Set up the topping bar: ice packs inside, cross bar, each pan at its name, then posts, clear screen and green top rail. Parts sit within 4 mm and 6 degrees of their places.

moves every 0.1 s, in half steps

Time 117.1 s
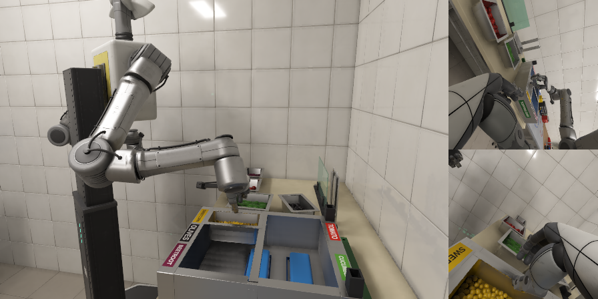C512 R509588465507593536519463591029t515529634i526573635m507574635r489544571e418543426 L416568544503477403410457507104t509510633i525388635m506387635r489387631e305549587

R498488502
R500496502
hold
hold
hold
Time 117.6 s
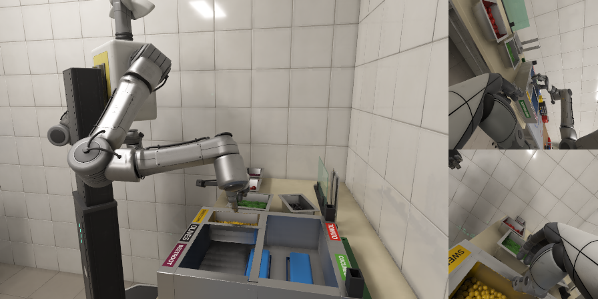C512 R509587465507593537519463591030t515528634i526573635m507574635r489544571e418543426 L416568544503477403410457507104t509510633i525388635m506387635r489387631e305549587

R503476504
R507452507498502500500t500501500i500499500m500499500
R523428517494510501500
R541420530490520503500e518492487
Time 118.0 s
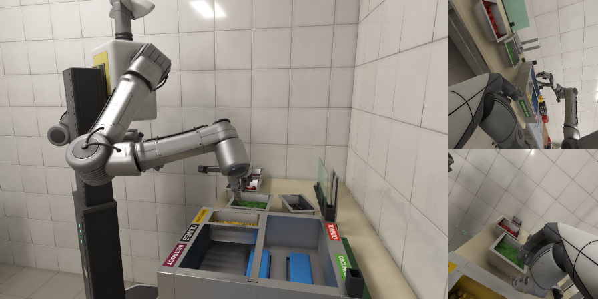C512 R512576467508594533524466591028t515528634i526573635m507573635r489544571e419540423 L416568544503477403410457507104t509510633i525388635m506387635r489387631e305549587

R559428544484528504500e535500491
R570444552483534507500e552510494
R577460555481534507500e569518500
R581468557483536507500e584524510
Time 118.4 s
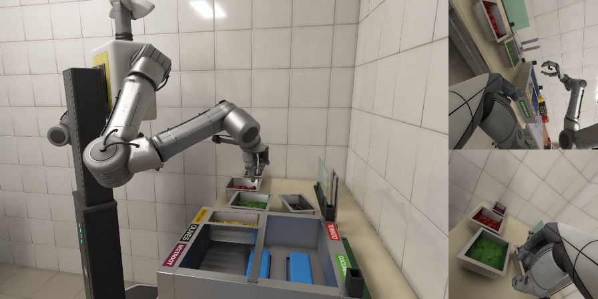C512 R524567475509597521543477587028t515529634i526573635m507573635r489544571e429541422 L416568544503477403410457507104t509510633i525388635m506387635r489387631e305549587

R583476558483536509500e600530520
R584482560483536511500e612532530
R586486560483536511500e621528539
R588488560484536513500e626522546
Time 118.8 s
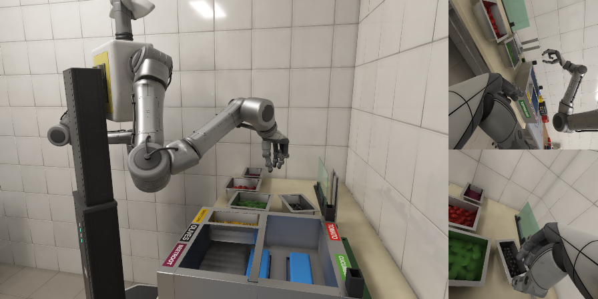C512 R544562488504600506567493573028t515529634i526573635m507573635r489544571e452547427 L416568544503477403410457507104t509510633i525388635m506387635r489387631e305549587

R587490558484536513500e629514552
R585492558484536515500e630506558
R585498558486534514500e625502564
R585504558488534516500e616498574
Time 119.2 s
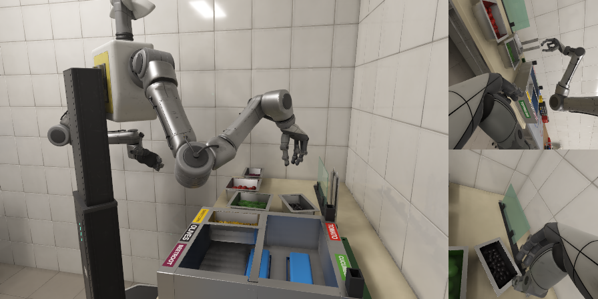C512 R561562499493600497583508555028t515529634i526573635m507573635r489544571e478549439 L416568544504477403410457507104t509510633i525388635m506387635r489387631e305549587

R583518554488536516500
R578534551488536518500
R569554544490534518500
R558570538492534517500
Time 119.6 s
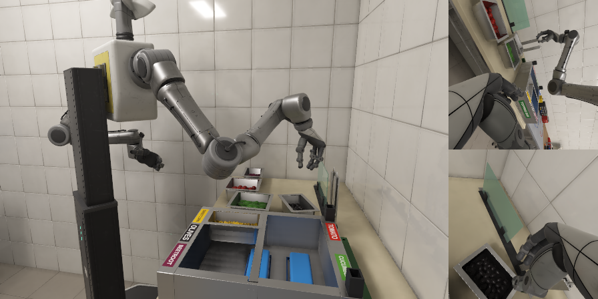C512 R575568507480598494592521534028t515529634i526573635m507573635r489544571e497548455 L416568545504477403410457507104t509510633i525388635m506387635r489387631e305549587

R543588528492534517500
R529598520494532517500
R516600512496524513500
R507596507497516508500
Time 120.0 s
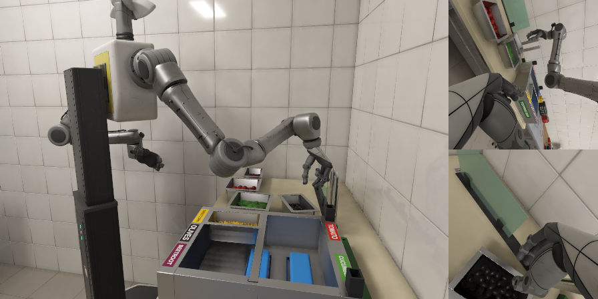C512 R582589512466594496593534511028t515529634i526573635m507573635r489544571e501550467 L416568545503477403410457507104t509510633i525388635m506387635r489387631e305549587

R500574502
R496548501
R494522501
R496508501
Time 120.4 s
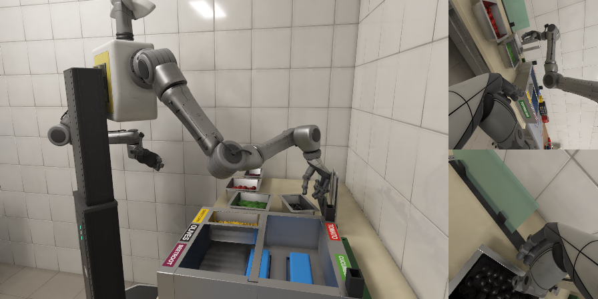C512 R583598513465594497593535510028t515529634i526573635m507573635r489544571e500553470 L416568544503477403410457507104t509510633i525388635m506387635r489387631e305549587

hold
hold
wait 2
R496496499
hold
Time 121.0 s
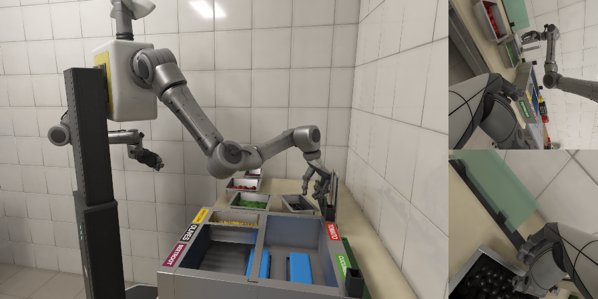C512 R582598512465594496593535510028t515529634i526573635m507573635r489544571e500553469 L416568545503477403410457507104t509510633i525388635m506387635r489387631e305549587

R496496499
hold
hold
R496510501
R496520501
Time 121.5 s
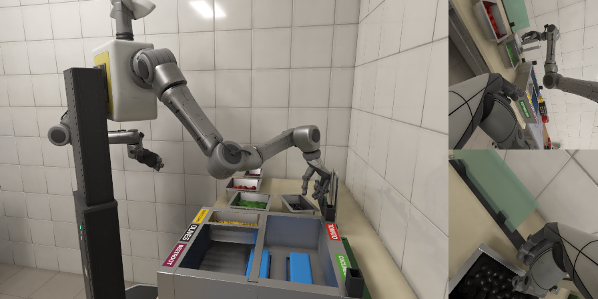C512 R582598512465594496593535510028t515529634i526573635m507573635r489544571e499553469 L416568545503477403410457507104t509510633i525388635m506387635r489387631e305549587

R496530499
R498534498t500502500i500499500m500499500
R496532501t501505500i500496500m500495500
R496524501t501505500
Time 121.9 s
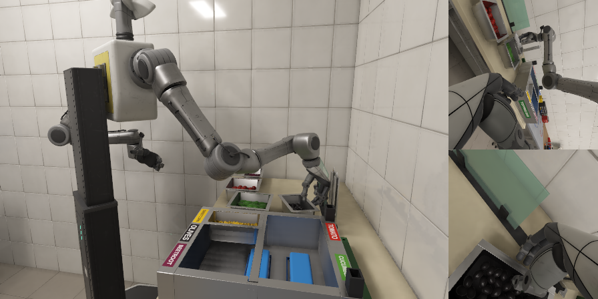C512 R582605512465594496593535510026t515530634i526572635m507572635r489544571e498554470 L416568545503477403410457507104t509510633i525388635m506387635r489387631e305549587

R496514501t501505500i500496500m500495500
R496506501t501504500i500496500m500495500
R494500501t501504500i500496500m500495500
R494498499t501504500i500495500m500495500
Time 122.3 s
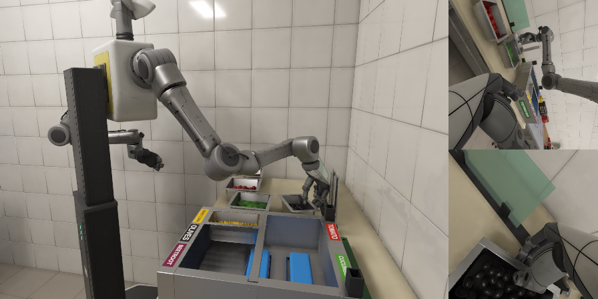C512 R582608512465594496593535510013t516536634i526566635m507564635r489544571e497555471 L416568545503477403410457507104t509510633i525388635m506387635r489387631e305549587

R494498499t501504500i500495500m500495500
R494498501t501504500i500495500m500495500
R494498501t501504500i500495500m500495500
Rt501504500i500495500m500495500
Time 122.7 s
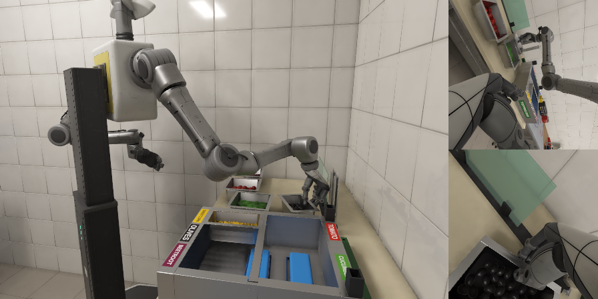C512 R581608512465594496593535510003t517541634i526560635m507559636r489544571e497555470 L416568545503477403410457507104t509510633i525388635m506387635r489387631e305549587

Rt500499500i500495500m500499500
Rt501510496i498496498m499495497r500500499
Rt502521491i497493496m499491494r500500497
Rt504530487i497489495m499487493
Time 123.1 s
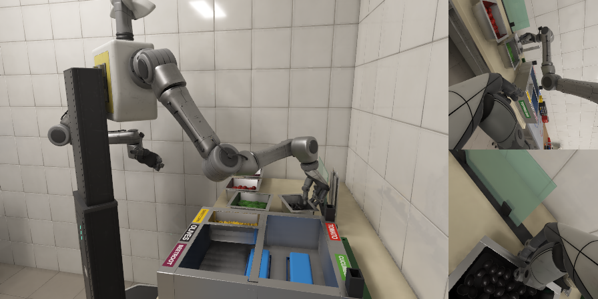C512 R581608512465594496593535510000t517542634i525557635m507557635r489544570e497555470 L416568545503477403410457507104t509510633i525388635m506387635r489387631e305549587

Rt503528488i498489495r500500497
Rt503527488r500500497
Rt503527488i497489495r500500497
Rt503527488m496487493r500500497
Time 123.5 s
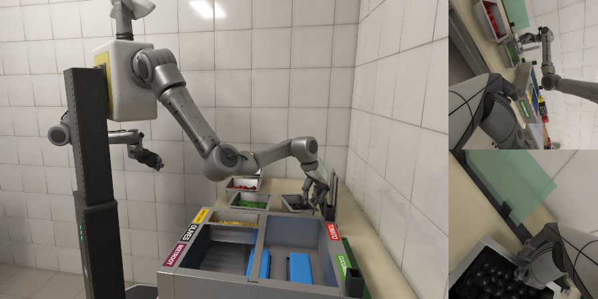C512 R581608512466594496593535510000t517542634i526557635m510557635r489544566e496555470 L416568545503477403410457507104t509510633i525388635m506387635r489387631e305549587

R498484500t503527488r500501497
R498466500t503527488r500501497
R498438498500496500500t503527488r500501497
R496410499500492500500t503527488r500501498
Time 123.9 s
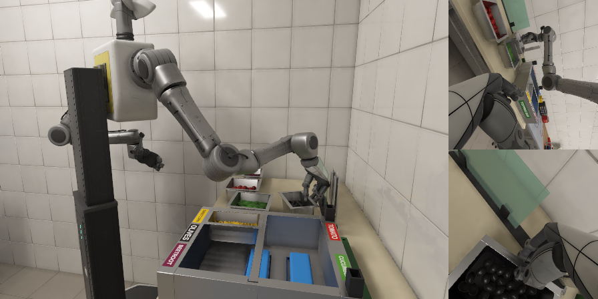C512 R581604512466594496593534510000t517542634i526557635m507557635r489545562e497554469 L416568545503477403410457507104t509510633i525388635m506387635r489387631e305549587

R491392495500484500500t503527488
R488382490500476502500t503527488r500502499
R479386481500470502500t503527488
R472392472500470502500t503527488
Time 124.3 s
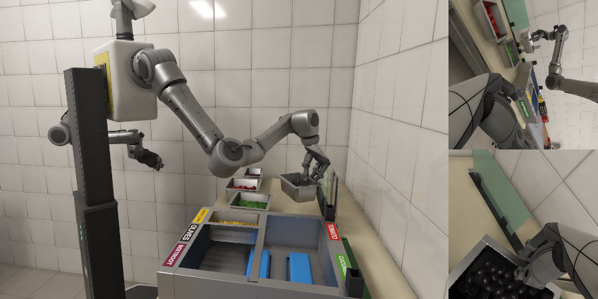C512 R579581510468594491591533524000t517542634i526557635m507557635r489547560e501549462 L416568545503477403410457507104t509510633i525388635m506387635r489387631e305549587

R458414460500470502500t503527488
R445442445500470502500t503527488
R433470431500470502500t503527488
R426486422500470502500t503527488
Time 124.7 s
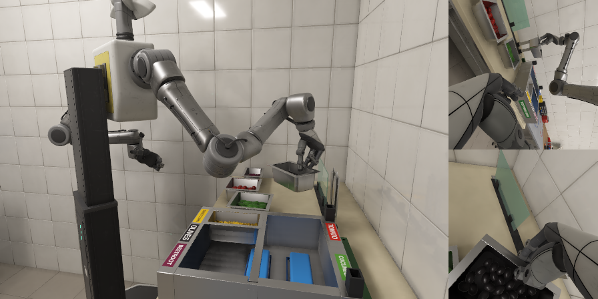C512 R569568499471594485584533543000t517543634i526557635m507557635r489547560e496545449 L416568545503477403410457507104t509510633i525388635m506387635r489387631e305549587

R421496419500468502500t502527488
R419500417500468502500t502527488i497490495
R419500417498468502500t502527488
R419500417498468502500t502527488
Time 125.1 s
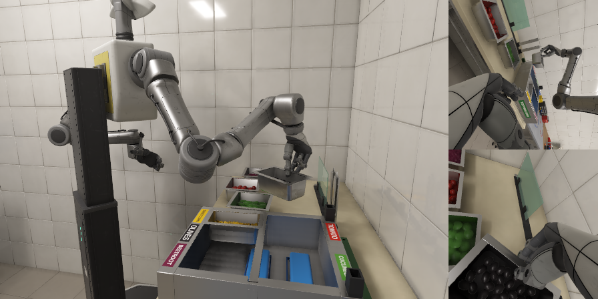C512 R553569482475595479573533561000t517543634i525558635m507557635r489547560e480543433 L416568544503477403410457507104t509510633i525388635m506387635r489387631e305549587

R419500417500468502500t502526488i498488495
R419500415500468502500t502526488e411478444
R419500415498468502500t502526488
R419500417498468502500t502526488i498489495
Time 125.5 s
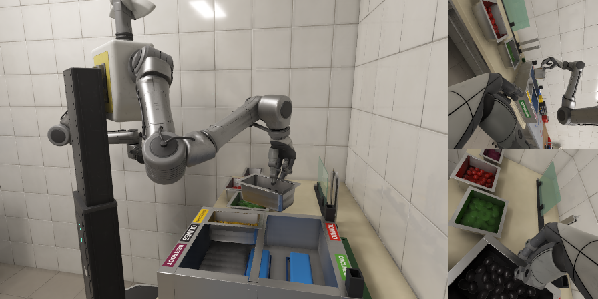C512 R539569466480595475559532574000t517543634i525558635m507557635r489547560e460539421 L416568544503477403410457507104t509510633i525388635m506387635r489387631e305549587

R419498419498468502500t502526488
R419500417498468502500t502526488e410466465
R419500417498468502500t502526488i498489496e409466471
R421500417500468502500t501526488e414462476
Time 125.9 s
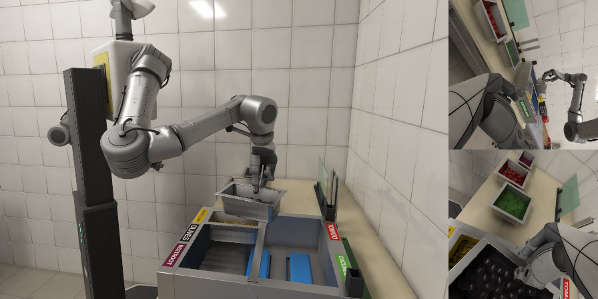C512 R521570447488595470538532587000t517543634i526558635m507557635r489547560e440532414 L416568544503477403410457507104t509510633i525388635m506387635r489387631e305549587

R421500419500470502500t501526488e416460482
R421502417498474502500t501526488
R428508422496482503500t501526488
R438514434498490502500t501526488
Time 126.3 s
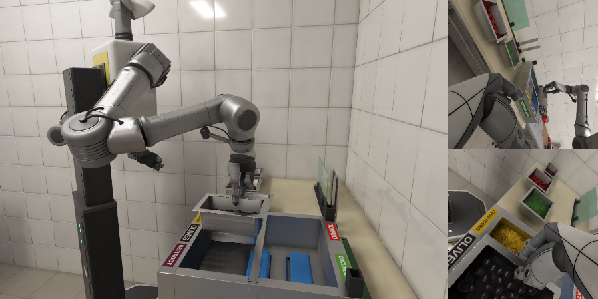C512 R506571429493595469522532592000t517543634i526557635m507557635r489547560e423525411 L416568544503477403410457507104t509510633i525388635m506387635r489387631e305549587

R455518454498494502500t501526488
R474520474t501526488
R491516491t501526488
Rt501526488
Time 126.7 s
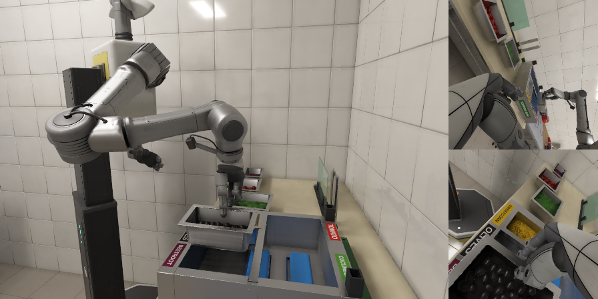C512 R499576422493595469519532593000t517543634i526557635m507557635r489547560e416523412 L416568544503477403410457507104t509510633i525388635m506387635r489387631e305549587

Rt501526488
Rt501526488
Rt501526488
Rt501526488
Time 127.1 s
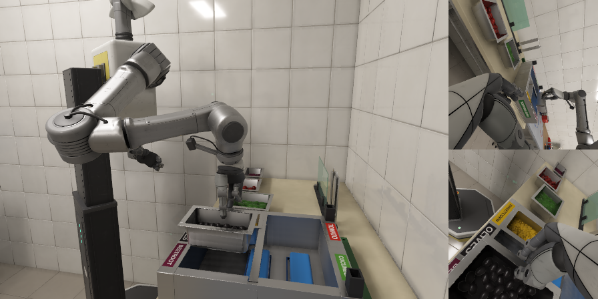C512 R499576422493595469519532593000t517543634i526557635m507557635r489547560e416523412 L416568544503477403410457507104t509510633i525388635m506387635r489387631e305549587

Rt501526488
R503496506t501526488
Rt501526488
Rt501526488
Rt501526488
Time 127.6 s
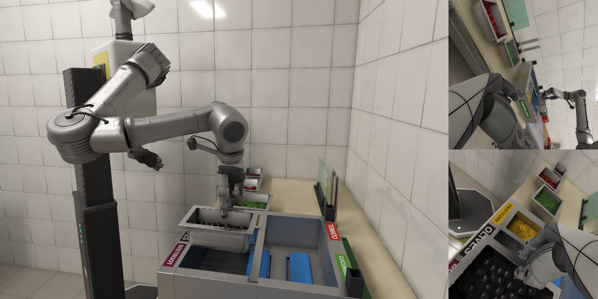C512 R500576423493595469519532593000t517543634i526557635m507557635r489547560e416523412 L416568544503477403410457507104t509510633i525388635m506387635r489387631e305549587

Rt501526488
R500500502498500500500t501526488
R501516504496500501500t501526488
R503536504496498501500t501526488
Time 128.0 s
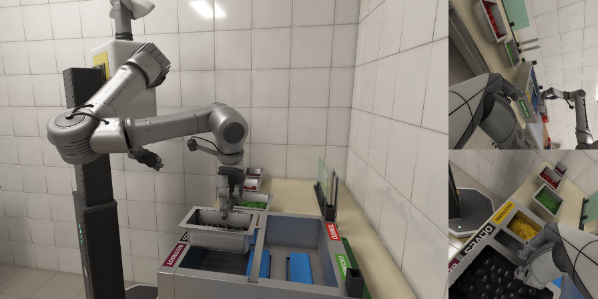C512 R500577423493594468519533593000t517543634i526557635m507557635r489547560e416524412 L416568544503477403410457507104t509510633i525388635m506387635r489387631e305549587

R503548504494496501500t501526488e504526514
R503552504492494501500t501526488
R501552506t501526488i497490496
R499550506496498501500t501526488
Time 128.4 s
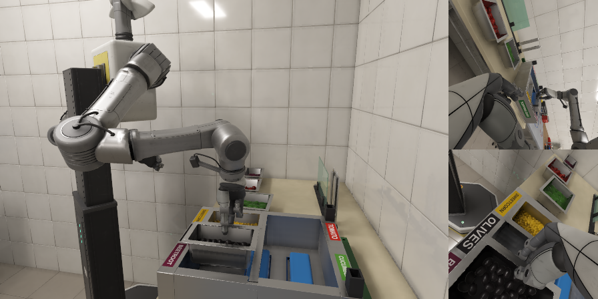C512 R500589423493593464516536592000t517543634i526557635m507557635r489547560e418529415 L416568544503477403410457507104t509510633i525388635m506387635r489387631e305549587

R499542504t501526488
R498530502t501526488
R500514502t501526488
Rt500526488
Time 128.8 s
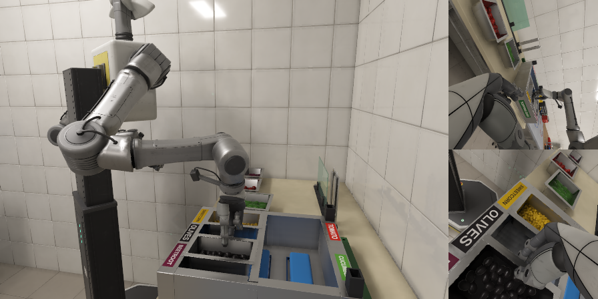C512 R500596423493593464516537592000t517543634i525558635m507557635r489547560e418532417 L416568544503477403410457507104t509510633i525388635m506387635r489387631e305549587

Rt500526488
Rt500526488
R500498502t500520492i498492497m499490495
R501498504502500498500t500507498i499497499m499497499
R501496504506500497500t500499500i500501500m500501500
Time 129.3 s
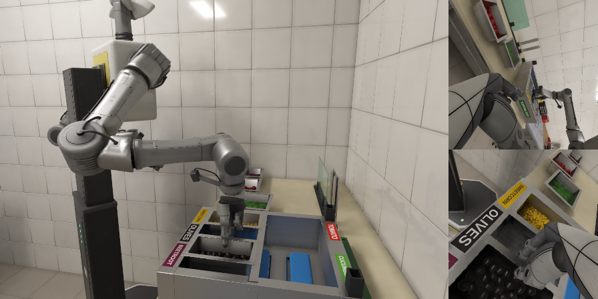C512 R500596423494593465516536592000t517542634i525558635m507557635r489547560e418532417 L416568544503477403410457507104t509510633i525388635m506387635r489387631e305549587

R499496504510500499500
R501496504516500498500i500501500m500501500
R501494504524502496500t500500499i500501500m500501500
R501494504532502495500t500498500i500503500m500503500
